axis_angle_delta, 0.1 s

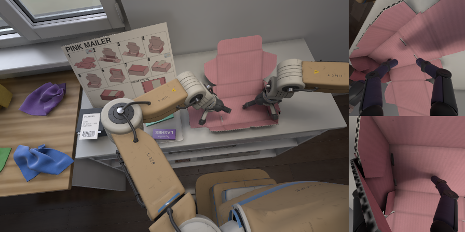R 451 -61 784, 21 -9 -97, 0 100 -10, 111, tips 0 -64 146, 0 63 146. L 439 123 829, 19 -42 -89, 56 79 -25, 40, tips 0 29 146, 0 -28 146. Base. Camera 107 282 1559, 40 4 -91, -9 -99 -8

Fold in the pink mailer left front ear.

right position: 0.0 0.1 -1.2; rotation: 0.98 0.01 0.19 1.0; gripper: 9.6; thumb: 0.0 0.8 0.2; index: 0.0 -0.2 0.1
left position: -0.4 1.7 0.0; rotation: -0.02 -0.49 -0.87 8.6; gripper: 4.1; thumb: 0.0 0.0 0.0; index: 0.0 0.0 0.0
